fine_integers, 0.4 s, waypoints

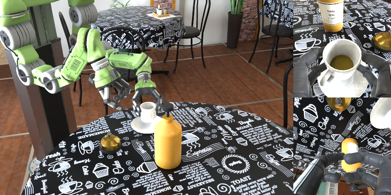R 644 -218 963, 45 -1 -89, 0 100 -1, 0, tips 0 0 146, 18 12 108, -18 11 108, -18 -11 109. L 632 -31 839, 54 -65 -53, -77 -64 0, 55, tips 18 36 146, 18 -36 146, -18 -36 146, -18 36 146. Camera 1220 -873 1491, -50 71 -50, 83 56 -4
64369,-21767,96289,-18,26723,-133,0,44,9,14634,1842,1154,10808,-1842,1110,10846,-1842,-1103,10859,63167,-3141,83910,22103,-10341,12249,5530,1850,3568,14627,1842,-3562,14620,-1842,-3650,14619,-1842,3641,14642

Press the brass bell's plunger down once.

58911,-22409,89393,-53,28694,-218,0,62,-77,14689,1842,1214,10864,-1842,1119,10848,-1842,-1115,10852,62929,-3046,80498,22091,-10360,12203,4081,1842,1827,14241,1842,-1045,13972,-1842,-1065,13971,-1842,1050,13975
